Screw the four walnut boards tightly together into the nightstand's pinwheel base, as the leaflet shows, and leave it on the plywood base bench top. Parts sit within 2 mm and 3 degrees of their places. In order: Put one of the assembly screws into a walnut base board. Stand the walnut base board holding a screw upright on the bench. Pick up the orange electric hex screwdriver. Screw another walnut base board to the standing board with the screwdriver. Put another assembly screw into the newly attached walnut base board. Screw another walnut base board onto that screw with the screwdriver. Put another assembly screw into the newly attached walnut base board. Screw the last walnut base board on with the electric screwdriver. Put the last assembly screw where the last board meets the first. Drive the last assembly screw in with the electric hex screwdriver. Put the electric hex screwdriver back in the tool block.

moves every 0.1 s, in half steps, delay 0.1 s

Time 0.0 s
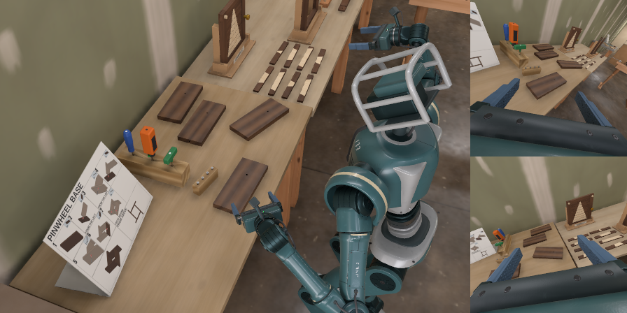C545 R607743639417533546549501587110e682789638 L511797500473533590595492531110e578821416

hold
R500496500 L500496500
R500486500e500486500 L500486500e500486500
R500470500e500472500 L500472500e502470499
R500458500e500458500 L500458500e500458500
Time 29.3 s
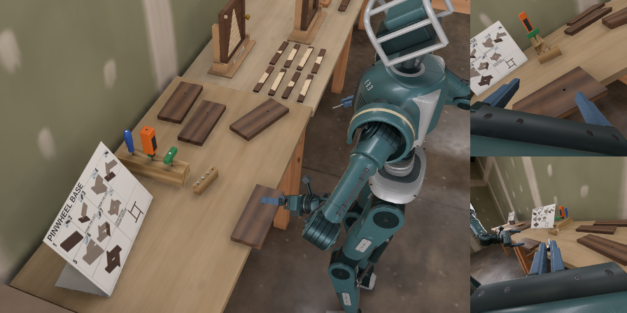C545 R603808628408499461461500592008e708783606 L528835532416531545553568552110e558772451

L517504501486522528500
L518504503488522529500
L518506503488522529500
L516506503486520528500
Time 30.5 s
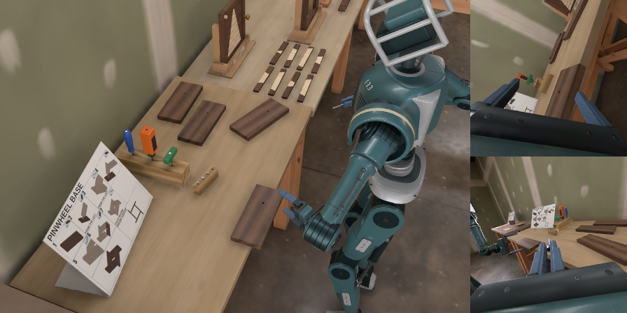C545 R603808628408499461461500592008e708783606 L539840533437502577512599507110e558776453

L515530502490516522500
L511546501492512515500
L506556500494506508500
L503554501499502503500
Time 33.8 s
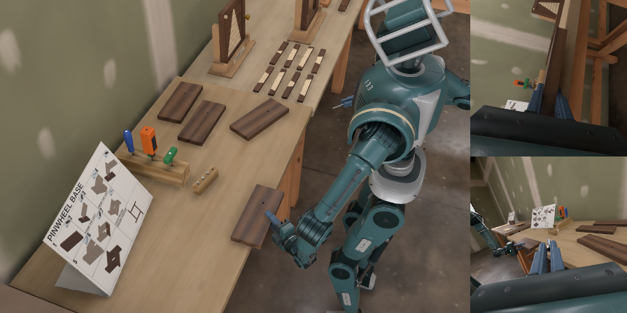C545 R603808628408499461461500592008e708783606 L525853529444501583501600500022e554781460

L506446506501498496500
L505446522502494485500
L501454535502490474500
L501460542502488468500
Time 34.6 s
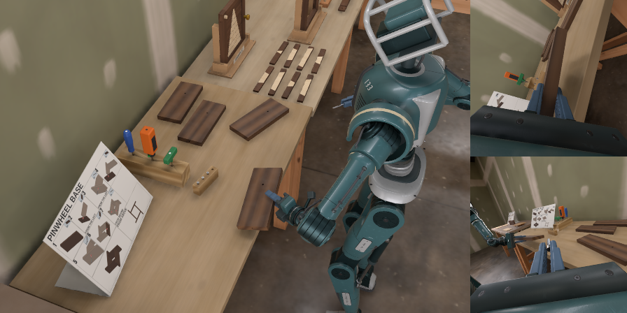C545 R603808628408499461461500592008e708783606 L526837540437519575532595502022e554769452

L503474543503490470500
L504474545503490470500
L506476544501488468500
L506478544501488468500e472496525
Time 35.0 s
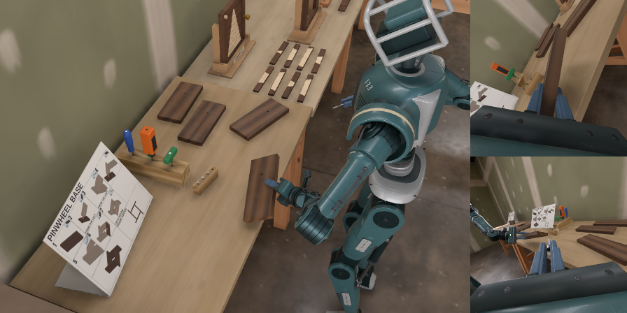C545 R603808628408499461461500592008e708783606 L526832549437534570553584507022e552767453

L505482542501488468500
L503482543502488466500
L505484542502488466500
L507486542501488468500
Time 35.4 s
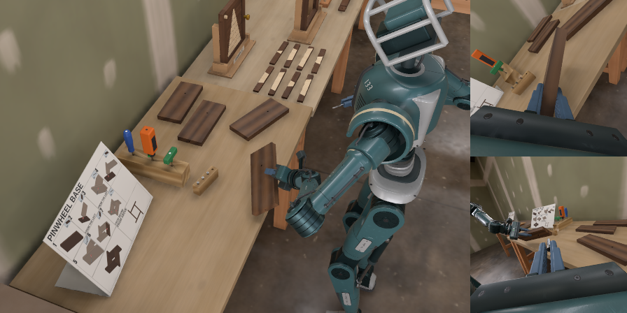C545 R603808628408499461461500592008e708783606 L527828560442551564574566515022e544766460

L507488544501488468500
L506488544500488466500
L506490544500488466500
L507492542501488468500
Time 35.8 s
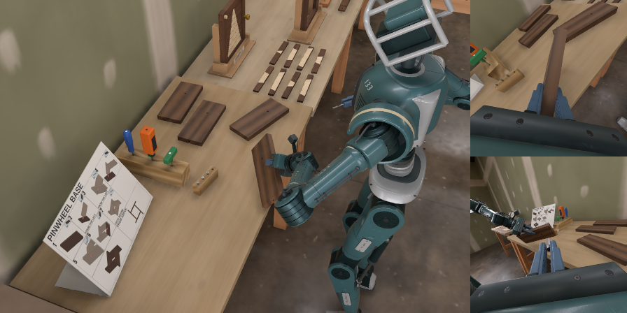C545 R603808628408499461461500592008e708783606 L528826568449563559585548521022e539766467

L507492542502488468500
L507494542502488466500
L507494544500488466500
L509498543501488468500
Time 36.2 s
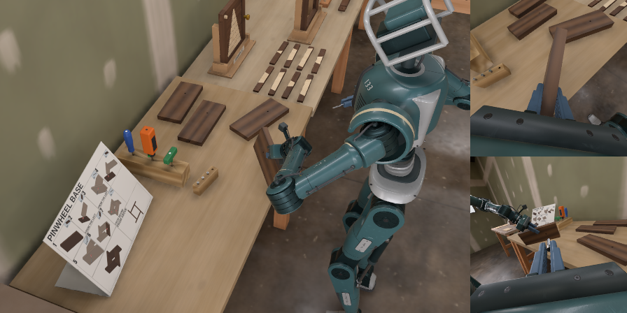C545 R603808628408499461461500592008e708783606 L529825577461574556592526530022e534764477

L508500539501488470500
L506500532500490475500
L503498524500492481500
L502498514
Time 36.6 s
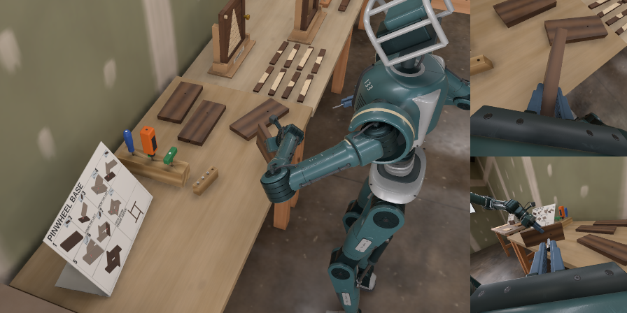C545 R603808628408499461461500592008e708783606 L531825585474581553592505538022e530763485

hold
L499498498500500500500
L501498497499500498500
hold
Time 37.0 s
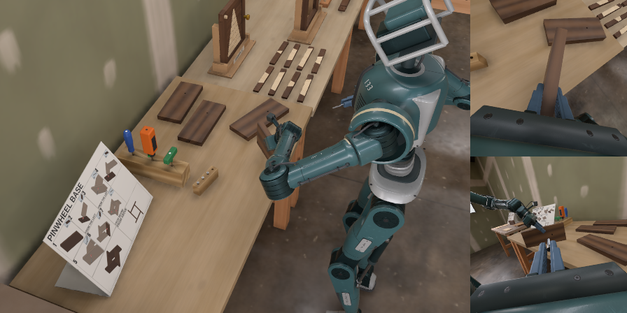C545 R603808628408499461461500592008e708783606 L531825587477582553592501540022e530763487

L500498500
hold
B500502500
B501506500
B501510500
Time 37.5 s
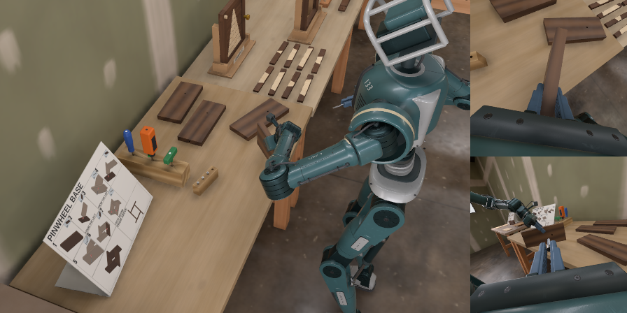C545 R603808628408499461461500592008e708783605 L531825587477582553592500540022e530763487

B502514500
B502518501
B502522501
B502525501
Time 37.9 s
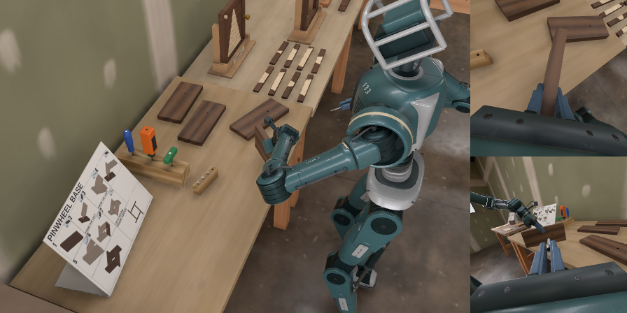C545 R599808622408499460460500592008e704783598 L528825581477582553592500540022e526763480

B503528500
B504530500
B504533501
B504535501
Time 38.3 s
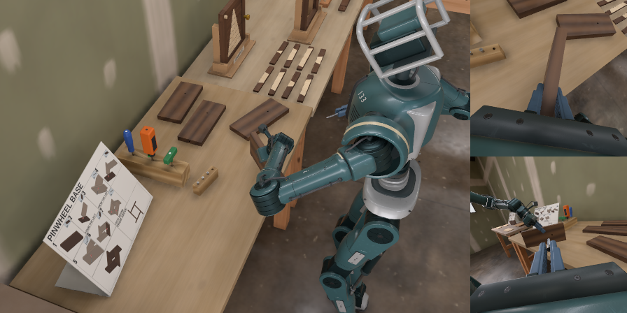C545 R594808613408499460460500592008e700783590 L523825572477582553592500540022e522763472

B504537501
B504538501
B504539501
B504540501
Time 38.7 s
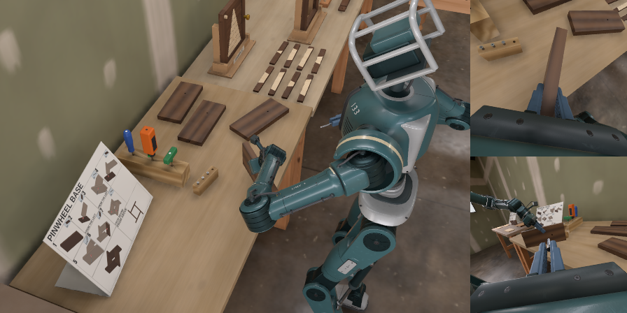C545 R587808599408499460460500592008e693783577 L516825558477582552592500540022e515763457

B504540501
B504539501
B504538500
B504536500
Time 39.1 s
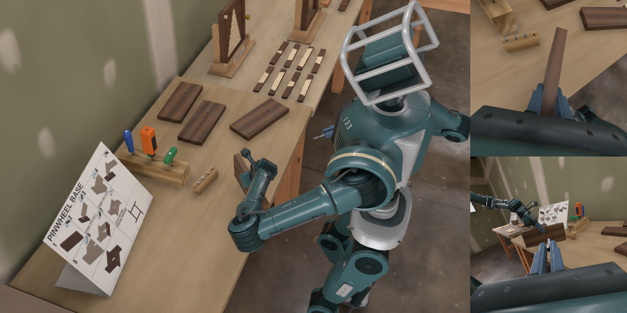C545 R578808582408499460460500592008e683783558 L507825540477582552591500540022e505763438

B504535501
B504533501
B503531501
B503527500
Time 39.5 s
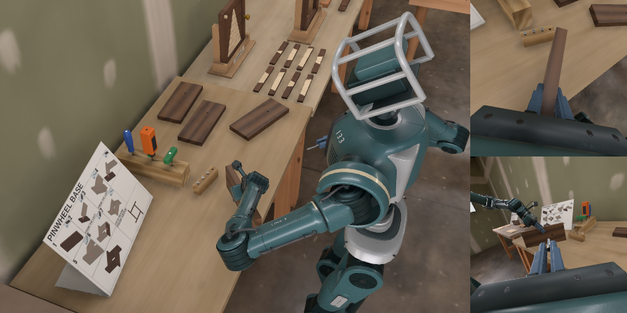C545 R571808569408499460460500592008e676783546 L500825527477582552591500541022e499763426

B503524501
B502521500
B502517500
B501513500
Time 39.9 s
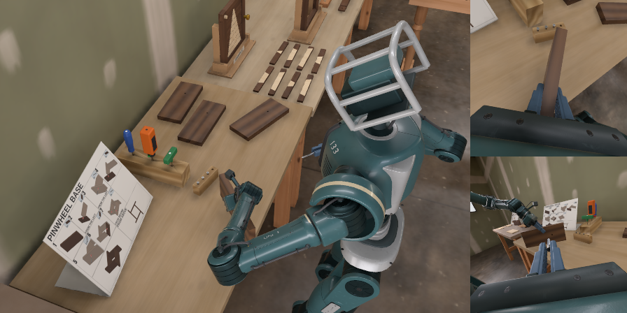C545 R567808561409499460460500591008e673783539 L496825519477582552591500541022e495763419

B501509501
B500505500
hold
hold
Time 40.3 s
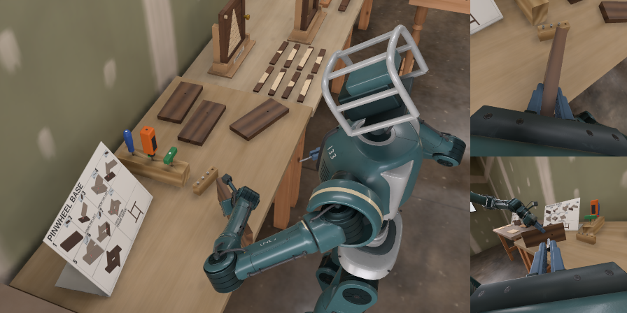C545 R565808557409499460460500591008e671783536 L494825515477582552591500541022e494763415

hold
hold
hold
R481508491
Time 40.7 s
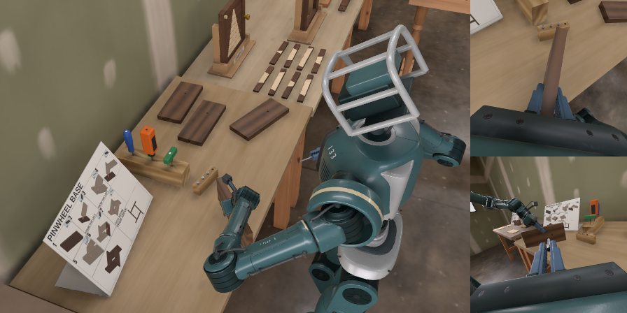C545 R565808557409499460460500591008e671783536 L494825515477582552591500541022e494763415

R459518482
R437528474
R425534467
R415538462
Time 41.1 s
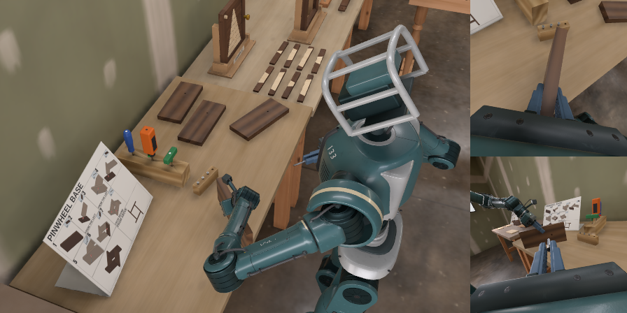C545 R555812553409499460460500591008e665791537 L494825515477582552591500541022e494763415

R410542461501500497500
R410542461
R410542459
R410540459
